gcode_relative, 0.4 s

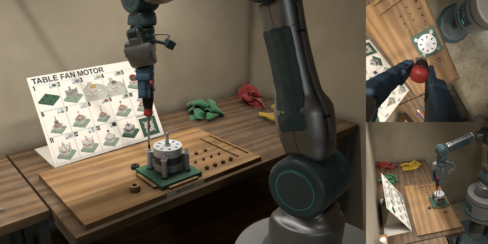R 507 109 268, 1 1 -100, -74 67 0, 31. Base. Camera -441 611 579, 78 -51 -35, -56 -83 -2

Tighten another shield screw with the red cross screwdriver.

G91 G1 X9.6 Y5.0 Z-0.1 A0.3 B0.3 C-43.5 S22.4
